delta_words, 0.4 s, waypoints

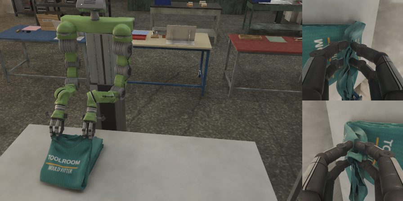R -568 965 1197, -8 72 -69, 8 69 72, 0, tips 20 -5 147, 18 10 145, -18 10 144, -18 -7 146. L -367 965 1174, -8 72 -69, -7 -69 -72, 0, tips 17 2 147, 18 -14 147, -18 -16 145, -18 0 145. Base. Camera 1160, 1 51 86, 100 -1 0

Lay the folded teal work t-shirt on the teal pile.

R right 10 down 61 away 69 tipaway 0t499535474i500455465m500458469r500544464 L right 10 down 61 away 69 tipaway 0 close 1t503466474i500551461m500543471r500459464 B500500500
